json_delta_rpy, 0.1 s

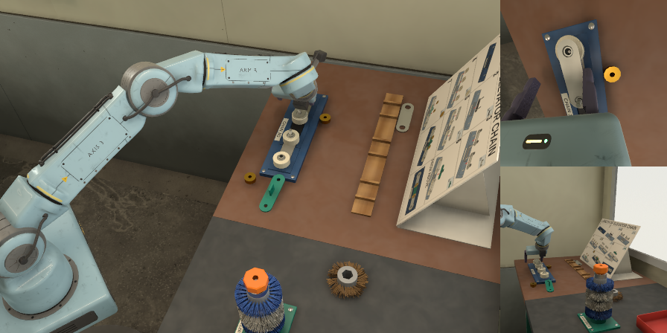R 816 85 54, 38 32 -87, 65 -76 0, 72. Base. Camera 245 -832 1056, 26 61 -75, 87 -49 -10

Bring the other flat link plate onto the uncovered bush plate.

{"arm": {"position": {"x": 3.7, "y": -6.7, "z": 7.2}, "rotation": {"roll": -0.5, "pitch": -1.3, "yaw": -2.0}}}
